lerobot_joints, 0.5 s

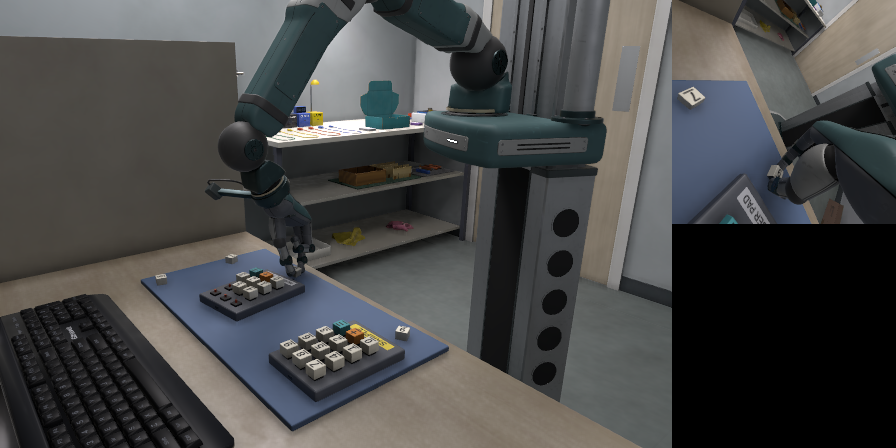R joints -24 59 85 66 157, 479 189 26, -4 24 -97, -72 -68 -14, 4, tips 15 33 124, 15 62 126, 6 44 71. Torso joints 638. Camera 586 1008 365, -21 -93 -30, -98 22 0
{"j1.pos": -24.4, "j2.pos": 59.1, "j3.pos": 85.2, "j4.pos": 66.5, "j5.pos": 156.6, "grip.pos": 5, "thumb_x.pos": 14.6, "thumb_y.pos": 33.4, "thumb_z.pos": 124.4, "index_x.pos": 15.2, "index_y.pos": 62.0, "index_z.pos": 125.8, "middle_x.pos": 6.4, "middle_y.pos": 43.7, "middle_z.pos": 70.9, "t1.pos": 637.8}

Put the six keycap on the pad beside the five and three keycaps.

{"j1.pos": -25.6, "j2.pos": 58.3, "j3.pos": 86.7, "j4.pos": 64.4, "j5.pos": 170.0, "grip.pos": 0, "thumb_x.pos": 15.0, "thumb_y.pos": 37.0, "thumb_z.pos": 123.5, "index_x.pos": 15.7, "index_y.pos": 59.4, "index_z.pos": 125.7, "middle_x.pos": 6.3, "middle_y.pos": 43.4, "middle_z.pos": 71.2, "t1.pos": 637.7}
